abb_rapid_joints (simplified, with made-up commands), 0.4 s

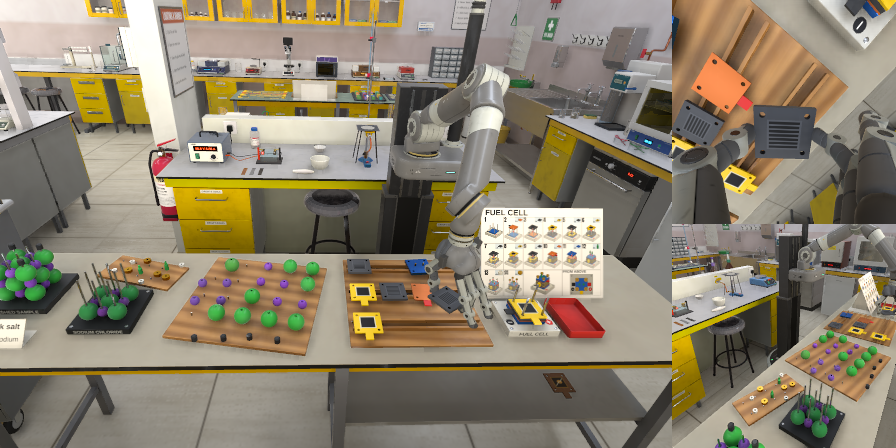R joints -14 54 -28 83 15 58 -74, 704 -39 112, 3 1 -100, 82 57 3, 73, tips 0 -49 176, 30 104 172, 0 46 178, -30 102 174. Torso joints 873. Base. Camera 1484 -381 775, -87 3 -49, 1 100 3
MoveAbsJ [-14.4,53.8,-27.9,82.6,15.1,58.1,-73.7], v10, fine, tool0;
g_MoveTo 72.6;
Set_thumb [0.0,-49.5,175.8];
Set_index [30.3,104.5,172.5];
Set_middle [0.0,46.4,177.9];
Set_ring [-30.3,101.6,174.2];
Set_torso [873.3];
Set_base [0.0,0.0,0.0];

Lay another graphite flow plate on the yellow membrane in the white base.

MoveAbsJ [-19.0,50.5,-23.9,83.9,9.7,58.6,-81.6], v300, fine, tool0;
g_MoveTo 57.6;
Set_thumb [0.0,-36.2,174.0];
Set_index [30.3,104.0,172.3];
Set_middle [0.0,28.2,174.8];
Set_ring [-30.3,107.6,169.9];
